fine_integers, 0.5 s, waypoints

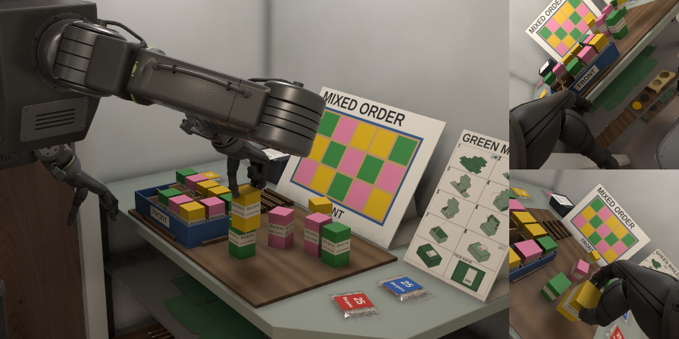R 406 -170 176, 0 -1 -100, 100 4 0, 37, tips 13 14 104, 20 64 105, 5 64 105, -8 33 51, -18 33 46. L 240 156 53, -8 0 -100, -98 21 8, 81, tips 13 10 103, 18 -89 104, 3 -90 105, -11 -90 102, -24 -88 86. Base. Camera -448 -1187 678, 62 72 -33, 76 -65 0
40555,-16998,17647,21705,22658,-84,3732,1267,1404,10427,1988,6395,10495,503,6397,10510,-786,3329,5076,-1784,3294,4590,23985,15573,5345,19396,-23938,-809,8060,1268,1034,10331,1773,-8905,10425,334,-8954,10524,-1053,-9012,10209,-2363,-8788,8573,0,0,0

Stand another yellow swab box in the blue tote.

40681,-8488,19325,16431,26777,-393,2258,1345,1980,10367,2004,6114,10440,509,6148,10427,-886,3430,4980,-1784,3395,4493,23983,15563,5349,19396,-23938,-791,8060,1264,1033,10331,1774,-8900,10427,333,-8950,10526,-1055,-9013,10209,-2364,-8786,8575,-5,-3,-4
